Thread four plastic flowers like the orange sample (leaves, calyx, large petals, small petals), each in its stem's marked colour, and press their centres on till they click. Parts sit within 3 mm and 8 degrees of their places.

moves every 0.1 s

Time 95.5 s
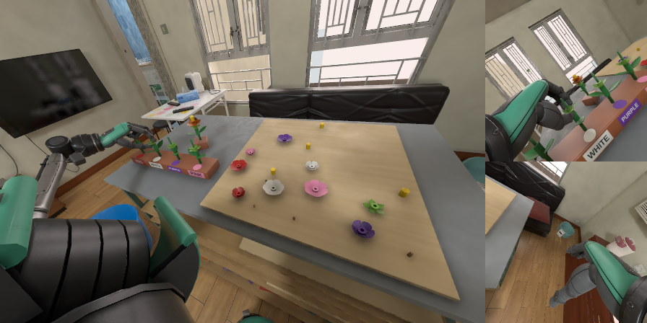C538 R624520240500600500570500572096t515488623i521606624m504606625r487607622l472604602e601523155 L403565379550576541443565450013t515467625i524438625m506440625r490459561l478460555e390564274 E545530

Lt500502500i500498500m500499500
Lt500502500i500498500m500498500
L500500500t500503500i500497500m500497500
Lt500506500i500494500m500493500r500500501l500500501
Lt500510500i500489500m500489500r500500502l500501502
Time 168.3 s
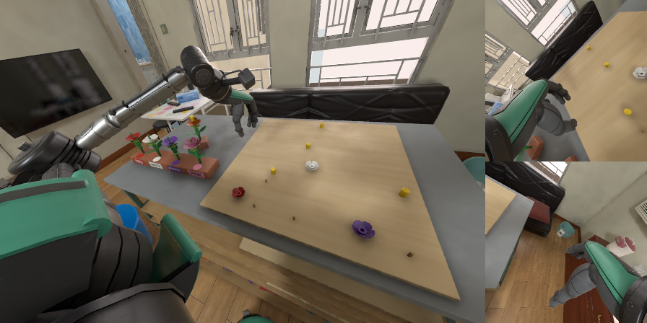C538 R624520240500600500570500572096t515488623i521606624m504606625r487607622l472604602e601523155 L497558364499600504444503417042t515482625i524425626m506425626r490460566l478461559e405534316 E545530

L554510488500497499500
L551510482500496499500
L548510476500496499500e539488524
L544511469500496499500
L540510463500497500500
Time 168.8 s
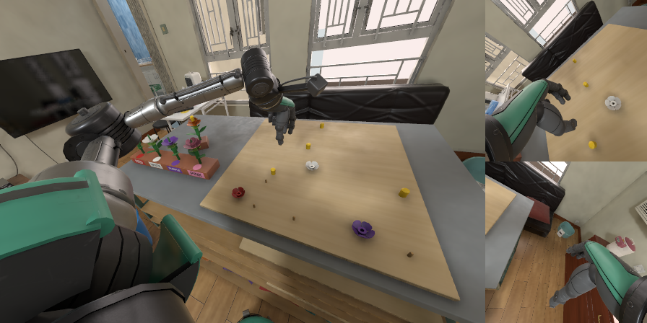C538 R624520240500600500570500572096t515488623i521606624m504606625r487607622l472604602e601523155 L523564353500600504450503414042t515482625i524425626m506425626r490460566l478461559e425529329 E545530

L535511457499497500500
L530510454499497499500e538492511
L525510451499497499500
L520509449500497499500
L517509447499497500500
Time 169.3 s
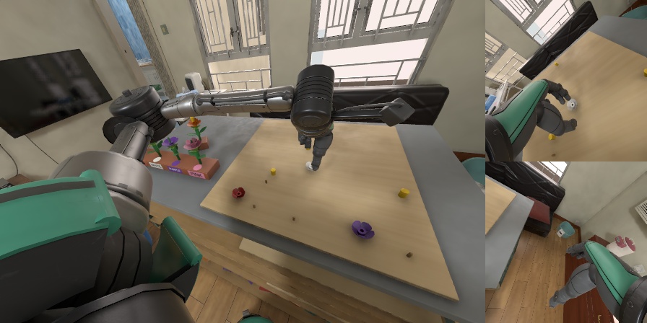C538 R624520241500600500570500572096t515488623i521606624m504606625r487607622l472604602e601523155 L538570329500600503455503411042t515482625i524425626m506425626r490460566l478461559e446526335 E545530

L516509447499497500500e544493503
L514509447499497500500
L512508446499497500500
L510507449499497500500
L508507456e542489490
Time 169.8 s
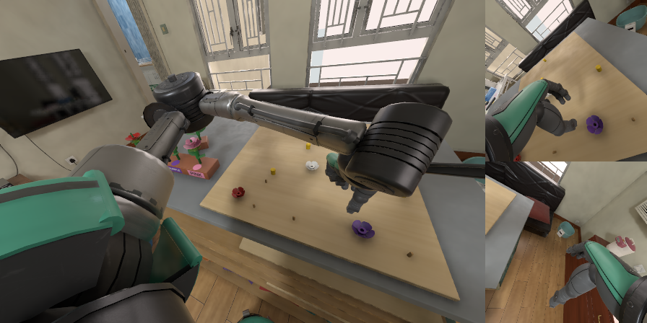C538 R624520240500600500570500572096t515488623i521606624m504606625r487607622l472604602e601523155 L545574302500600502460502409042t515482625i524425626m506425626r490460566l478461559e470523334 E545530

L506507467e531483489
L503508480500499500500e519486492
L501507490e511494495
Le504498498
L500501499
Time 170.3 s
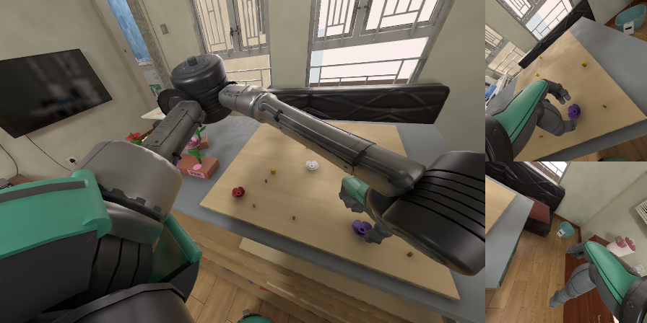C538 R624520240500600500570500572096t515488623i521606624m504606625r487607622l472604602e601523155 L546577291500600502461502408042t515482625i524425626m506425626r490460566l478461559e480518330 E545530

hold
L500500500
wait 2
L500500501
hold
L500500500
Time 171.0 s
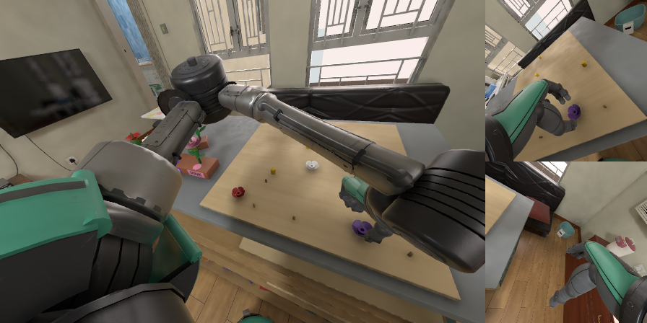C538 R624520240500600500570500572096t515488623i521606624m504606625r487607622l472604602e601523155 L546577292500600502461502408042t515482625i524425626m506425626r490460566l478461559e480518330 E545530

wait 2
L499504501499501500500
L499508501
L499511501
L500511500
L500509499
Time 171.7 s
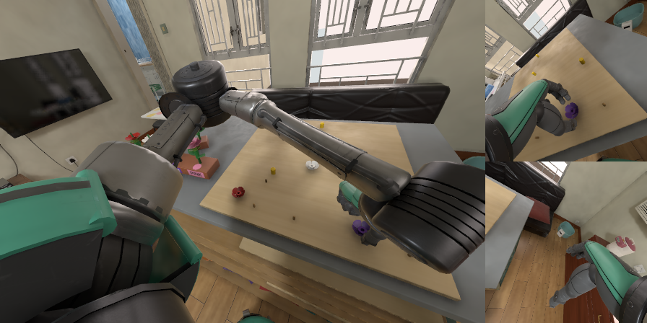C538 R624520240500600500570500572096t515488623i521606624m504606625r487607622l472604602e601523155 L546581292500600501460501408042t515482625i524425626m506425626r490460566l478461559e480520331 E545530

L500506499
hold
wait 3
L500500500
L500500501t500497500i499503500m500503500
Lt500494500i499506500m500506500
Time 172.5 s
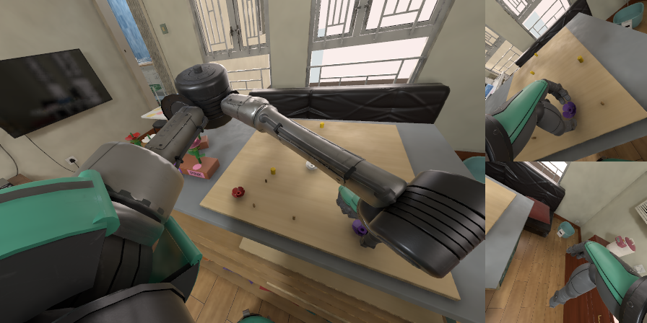C538 R624520240500600500570500572096t515488623i521606624m504606625r487607622l472604602e601523155 L546583292500600501460501408039t516480625i524426626m506427626r490460566l478461559e480521331 E545530

hold
Lt499495500i500505500m500505500
Lt500497499i500502499m500501499
Lt500496499m500501499r500500498l501500499
Ll501500498
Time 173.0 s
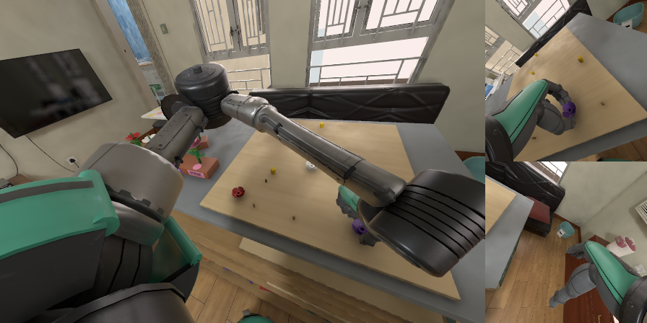C538 R624520240500600500570500572096t515488623i521606624m504606625r487607622l472604602e601523155 L546583292500600501460501408033t515478624i524430625m506430625r490460565l479461559e480521331 E545530

L499497500i500501500r500500497
L499493500r500499498l500499498
L500487500e497490499
L500485499
L500489499
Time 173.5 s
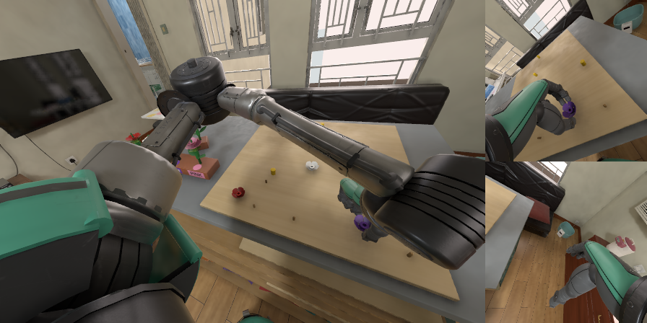C538 R624520240500600500570500572096t515488623i521606624m504606625r487607622l472604602e601523155 L546579292500600501460501408033t515478624i524429625m506430625r490459562l479460556e479519331 E545530

hold
hold
hold
L497496508500501499500
L494493518
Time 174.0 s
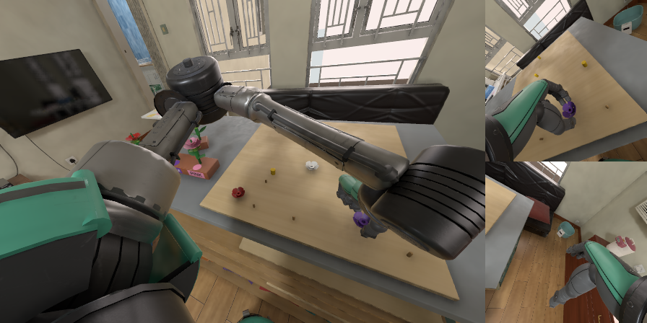C538 R624520240500600500570500572096t515488623i521606624m504606625r487607622l472604602e601523155 L546577294501600501459502409033t515478624i524429625m506430625r490459562l479460556e477518331 E545530

L489491531500501500500
L486492541500502500500
L483492548500502500500
L481491551501502500500e444505503
L480490552501502500500t502497500i500502500r500500499e446504498
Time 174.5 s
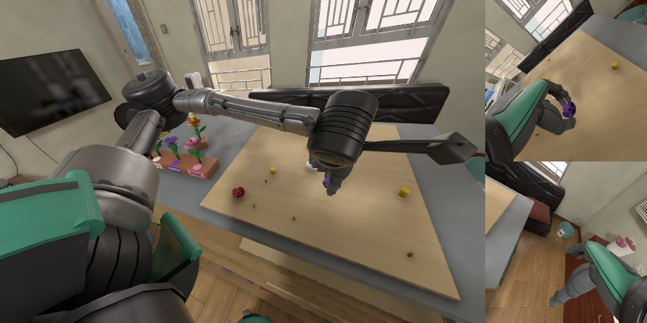C538 R624520240500600500570500572096t515488623i521606624m504606625r487607622l472604602e601523155 L538573317501600501456502410033t515478624i524429625m506430625r490459562l479460556e454520335 E545530

L479489552501503500500
L477489551
L475490550500502500500
L473490549500503500500
L470490547500503500500t499497499
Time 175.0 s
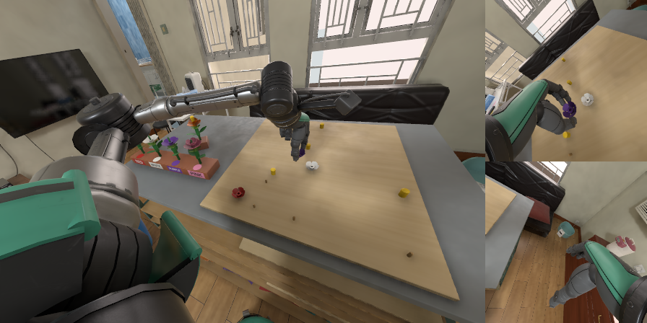C538 R624520240500600500570500572096t515488623i521606624m504606625r487607622l472604602e601523155 L526568343501600501452501412033t517478625i524429626m506430625r490459562l479460556e430526331 E545530

L466489544501503500500
L463489541501502500500
L459489538501502500500
L456488534501503500500
L453488529501503500500
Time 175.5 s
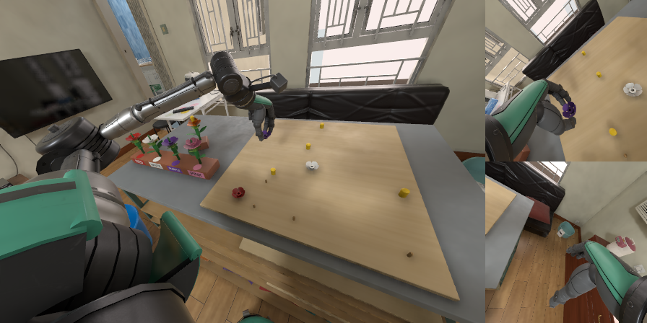C538 R624520240500600500570500572096t515488623i521606624m504606625r487607622l472604602e601523155 L505562363502600502448502415033t516478624i524429626m506430625r490459562l479460556e412532321 E545530

L450489524500503500500
L448489519500503500500e474515474
Re502502502 L447489515500503500500e477518475
L446489510500503500500
L445488507500503500500
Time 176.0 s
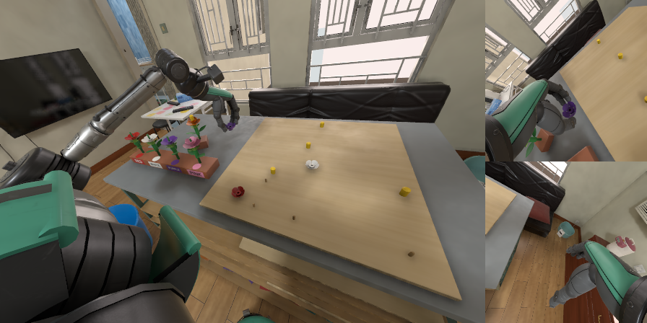C538 R623519240500600500570500572096t515488623i521606624m504606625r487607622l472604602e601523155 L481556371503600502444503417033t516478624i524429626m506430625r490459562l479460556e398539308 E545530

L443490503500502501500
L443490501500502501500e488516477
L444491499500502500500
L445492498500503500500
L444492496
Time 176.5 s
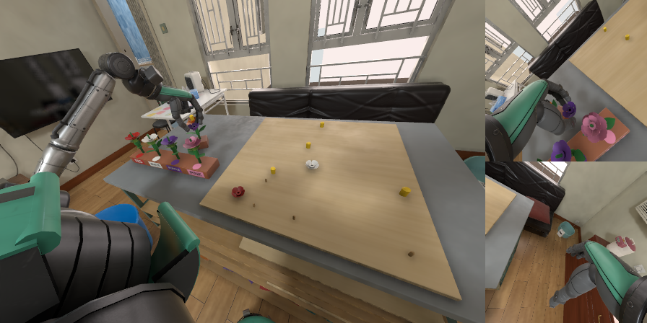C538 R623519240500600500570500572096t515488623i521606624m504606625r487607622l472604602e601523155 L448551372503600502440503420033t516478624i524429626m506430625r490459562l479460556e391547295 E545530

L446492494500502501500e495512483
L452493494500502501500
L460496496500502500500
L473502497
L485505498
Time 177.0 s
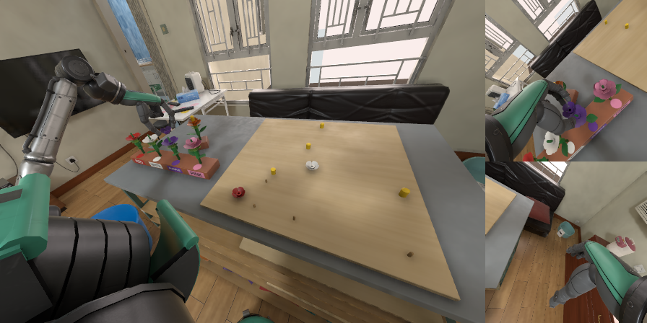C538 R624520240500600500570500572096t515488623i521606624m504606625r487607622l472604602e601523155 L428550370503600502438504422033t516478624i524429626m506430625r490459562l479460556e389552288 E545530

L494504499
L498502500499500501500
hold
hold
L500502500
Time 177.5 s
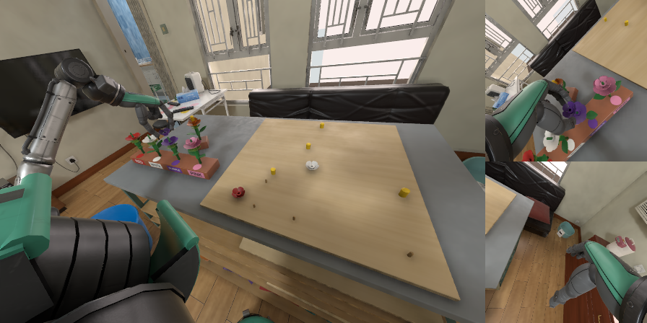C538 R624520240500600500570500572096t515488623i521606624m504606625r487607622l472604602e601523155 L427551370502600501437502422033t516478624i524429626m506430625r490459562l479460556e389552287 E545530

L501504501
L501505501
L500504500
L500504499
L500504500
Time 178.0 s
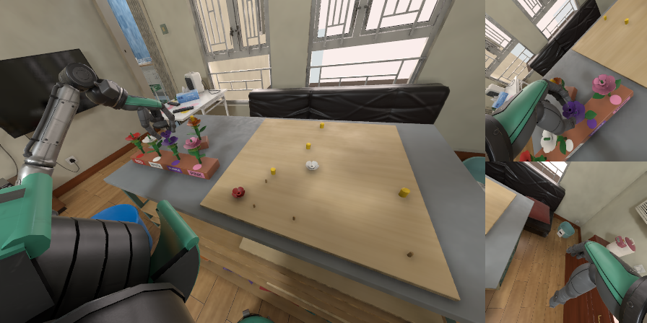C538 R624520240500600500570500572096t515488623i521606624m504606625r487607622l472604602e601523155 L428554370502600501438502422033t516478624i524429626m506430625r490459562l479460556e389553286 E545530

L500506500
L500507500
L500507500
L500505500
L500504500
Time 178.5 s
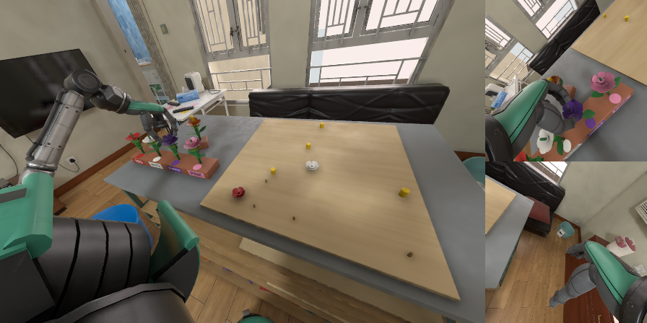C538 R624520240500600500570500572096t515488623i521606624m504606625r487607622l472604602e601523155 L427557370502600501438502422033t516478624i524429626m506430625r490459562l479460556e389553285 E545530

L500504500
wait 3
Lt500498500i500501500m500501500
Lt500499500i500501500m500501500
Lt500501500i500499500m500499500
Lt500502500i500498500m500498500
Lt500503500i500497500m500497500
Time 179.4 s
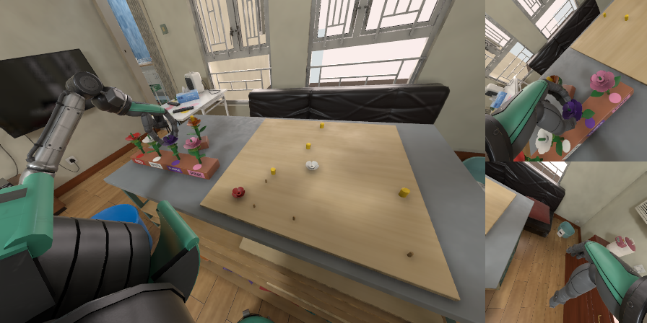C538 R624520240500600500570500572096t515488623i521606624m504606625r487607622l472604602e601523155 L427558370502600501438502422036t515479624i524428626m506429625r490459562l479460556e389554284 E545530

Lt500503500i500497500m500497500
Lt500502500i500497500m500497500r500500502l500500501
Ll500501502
Ll500501503
Lr500500502
L501496499500501500500e502504503
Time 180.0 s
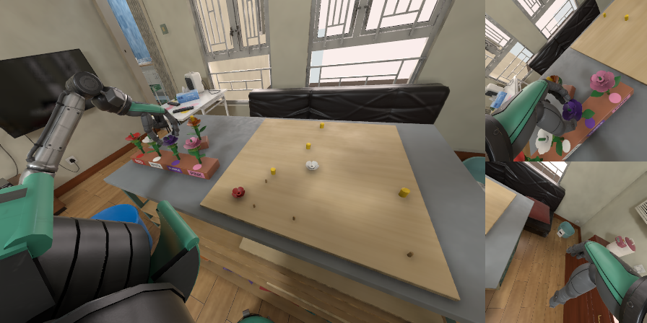C538 R624520240500600500570500572096t515488623i521606624m504606625r487607622l472604602e601523155 L427558370502600501438502422042t515482624i524424626m506425626r490459564l478461559e389554284 E545530

L502489499r500500502e502499507
L509485498500502500500e501496507
L519488495500504500500e501495507
L531493492500506500500e502497508
L542496490500509500500e503498510
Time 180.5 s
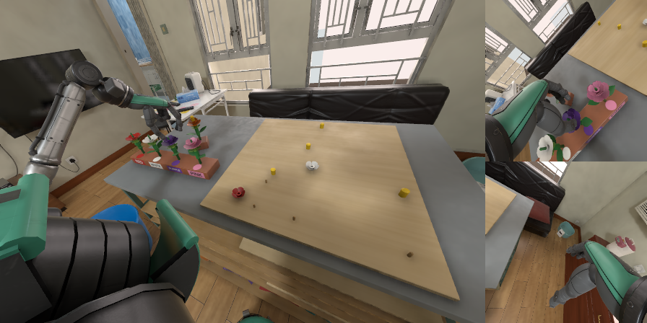C538 R624520240500600500570500572096t515488623i521606624m504606625r487607622l472604602e601523155 L435553368502600501433503426042t515482624i524424626m506425626r491459566l478461559e390553288 E545530

L549498488500510500500
L553498488500511500500
L553501487500511500500
L553506487500511500500
L551510487500511499500e507494516
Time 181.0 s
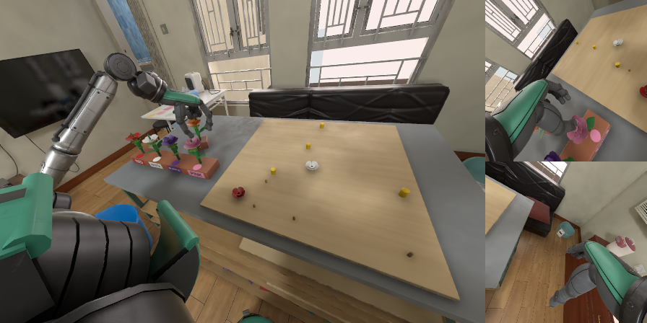C538 R624520240500600500570500572096t515488623i521606624m504606625r487607622l472604602e601523155 L461553362502600501420502440042t515482624i524424626m506425626r491459566l478461559e392548295 E545530

L551513488500511499500e508495517
L551514488500511499500
L551514488500511500500
L551516487500510500500
L551515488501510499500
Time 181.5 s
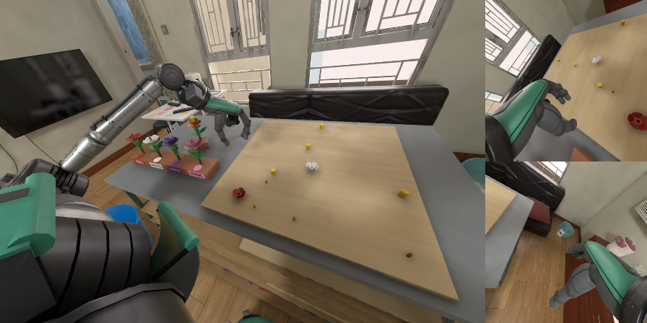C538 R624520241500600500570500572096t515488623i521606624m504606625r487607622l472604602e601523155 L488561355502600500410502456042t515482624i524424626m506425626r491459566l478461559e397543306 E545530

L551515488501511499500
L551515488500511500500
L551515488500511500500
L551515488500510499500
L551515489500510499500
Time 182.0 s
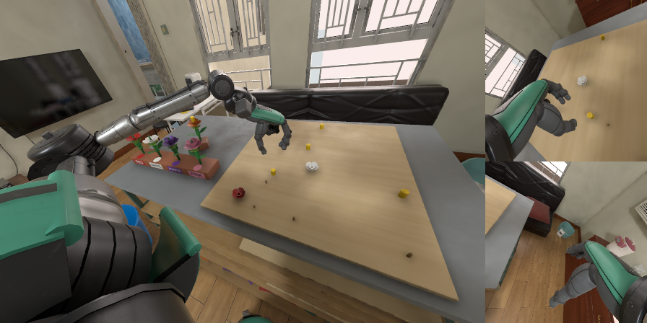C538 R624520241500600500570500572096t515488623i521606624m504606625r487607622l472604602e601523155 L512568349501600500404501473042t515482624i524424626m506425626r491459566l478461559e410533320 E545530

L550515489501510499500
L547514489501510500500
L540512491501508500500
L530510494500506499500e526492512
L518510496500504499500
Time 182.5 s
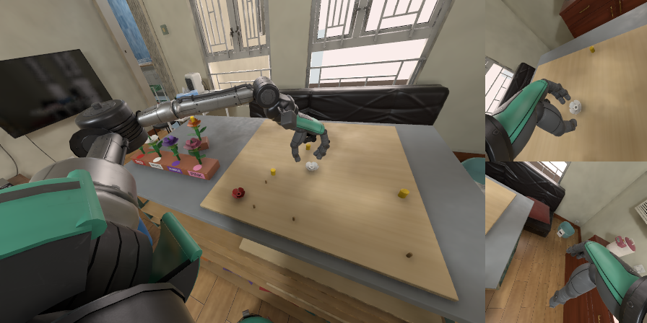C538 R624520241500600500570500572096t515488623i521606624m504606625r487607622l472604602e601523155 L537576343501600500401501490042t515482624i524424626m506425626r491459566l478461559e428528330 E545530

L508507499
hold
L500500500
hold
hold
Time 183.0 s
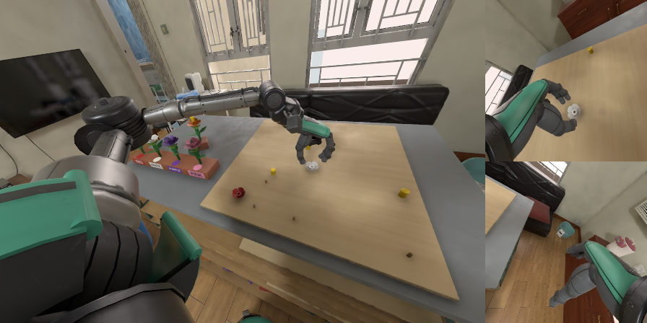C538 R624520241500600500570500572096t515488623i521606624m504606625r487607622l472604602e601523155 L539578342502600500400502492042t515482624i524424626m506425626r491459566l478461559e430527331 E545530

L500504501
L500508501500501500500
L500511501
L500511500
L500508500
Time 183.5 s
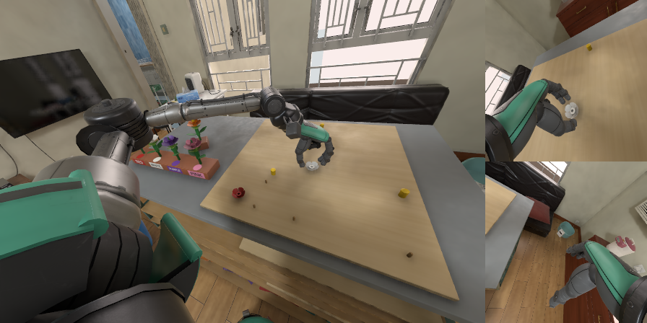C538 R624520241500600500570500572096t515488623i521606624m504606625r487607622l472604602e601523155 L539582343502600500400502492042t515482624i524424626m506425626r491459566l478461559e431528331 E545530

L500506499
hold
hold
hold
L499500500
L499501500t500497500i500504500m500503500
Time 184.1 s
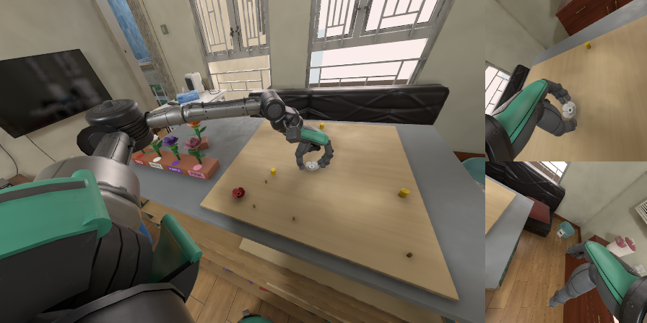C538 R624520241500600500570500572096t515488623i521606624m504606625r487607622l472604602e601523155 L539584343502600500400502492042t515482624i524424626m506425626r491459566l478461559e431529331 E545530

Lt500495500i500506500m500505500
Li500507500m500505500
Lt500496500i500505500m500505500
Lt500499500i499502500m500501500
Lt500496499i499502499m500501499r500500499l500500499
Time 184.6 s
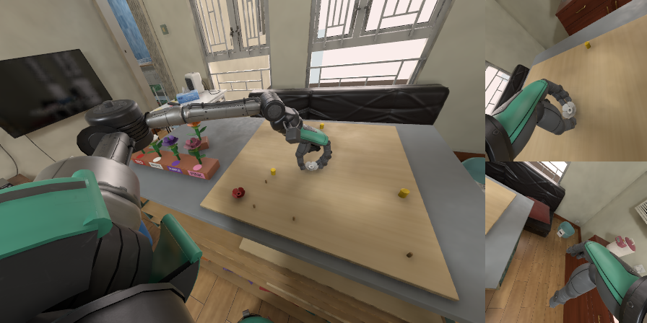C538 R624520241500600500570500572096t515488623i521606624m504606625r487607622l472604602e601523155 L539584343502600500400502492033t515479625i524430626m506430626r491459566l478461559e430529331 E545530

L500499500r500500497l501500498
L500496500t500495499i500504499m500502499
L500492500r499500497l500499498
L500487500
L500485500
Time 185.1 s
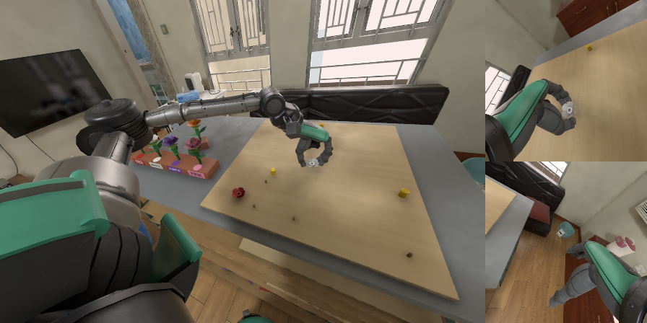C538 R624520241500600500570500572096t515488623i521606624m504606625r487607622l472604602e601523155 L539581343502600500400502492032t515478624i524431626m506430625r490459562l478460556e430528331 E545530

L500489500
hold
hold
hold
L492495502500499500500
L482491504500497500500
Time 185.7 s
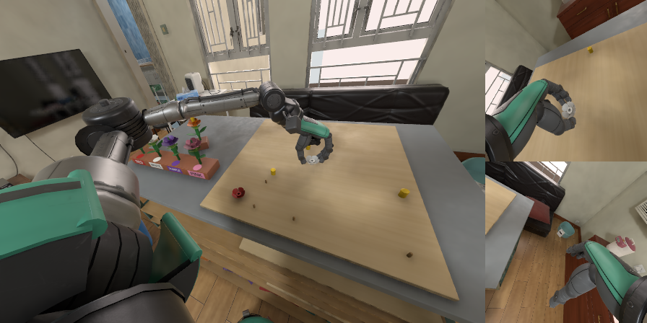C538 R624520241500600500570500572096t515488623i521606624m504606625r487607622l472604602e601523155 L538578343501600500400501492032t515478624i524431626m506430625r490459562l478460556e429528331 E545530

L469487508500495499500
L460486511500493500500
L453484513500492500500
L449483514500491500500
L447483514500491500500
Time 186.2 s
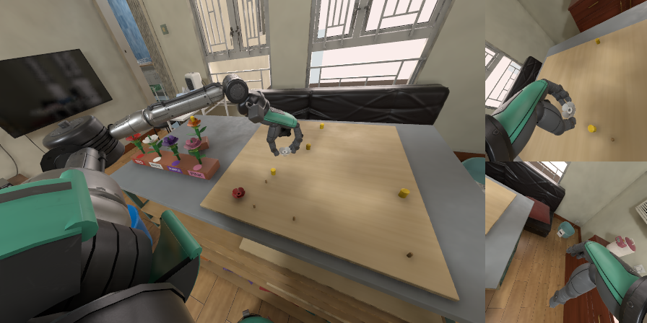C538 R624520241500600500570500572096t515488623i521606624m504606625r487607622l472604602e601523155 L517571349503600501402503480032t515478624i524431626m506430625r490459562l478460556e412533321 E545530

L447483514500491501500e469516472
L447483514500491501500e474518473
L447483514499491501500e479520474
L447482515499491500500
L447482514500491500500
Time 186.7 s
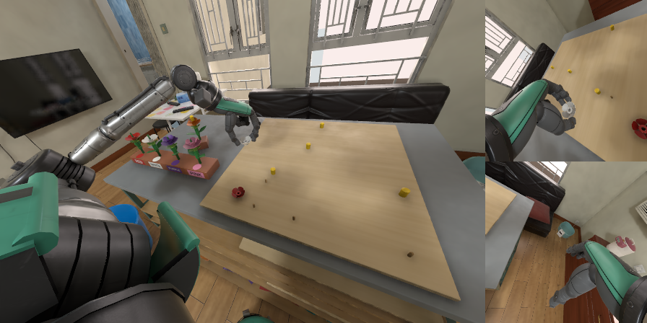C538 R624520240500600500570500572096t515488623i521606624m504606625r487607622l472604602e601523155 L490561356503600501407503464032t515478624i524431626m506430625r490459562l478460556e398542307 E545530

L447484514500490501500
L448483515500490501500
L447483515500491501500e493511485
L447483515500491501500e495511488
L446486515500491501500
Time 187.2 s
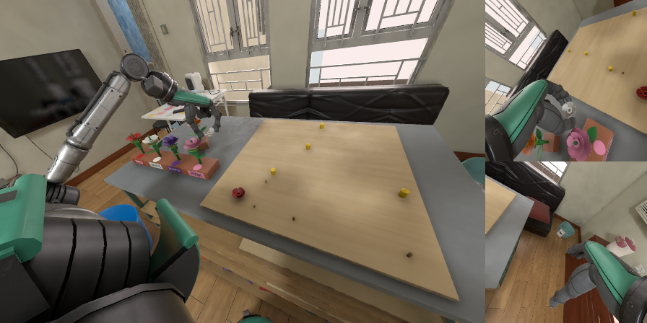C538 R624520241500600500570500572096t515488623i521606624m504606625r487607622l472604602e601523155 L463553364502600502414503449032t515478624i524431626m506430625r490459562l478460556e393548298 E545530

L446490515500490501500
L445494515500490500500
L445497515500490500500e497506491
L445498515500491501500e499504496
L445498515500491501500
